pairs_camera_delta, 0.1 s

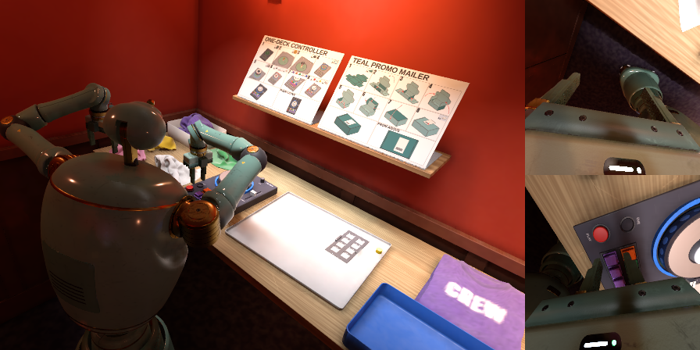R -266 16 1375, -11 86 49, 73 -26 63, 38. L -640 -116 1343, -12 86 49, 90 30 -31, 110. Base. Camera 826, 11 -86 -49

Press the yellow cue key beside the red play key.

R: position x=-1 y=+1 z=+0 | L: position x=+0 y=+0 z=+0 | base forward=+0 left=+0 turn_left=+0.0
